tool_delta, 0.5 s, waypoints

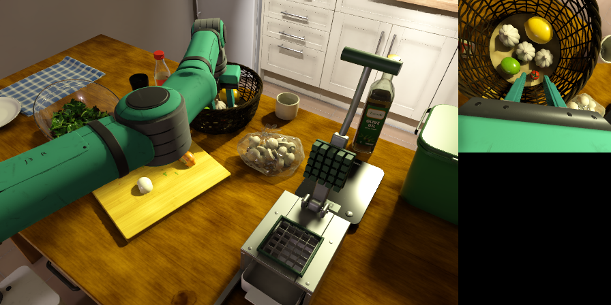R -27 632 846, 9 98 18, 98 -6 -21, 46. Camera 695, -1 69 72, 100 1 0

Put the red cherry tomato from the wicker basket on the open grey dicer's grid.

R500500539500500500500
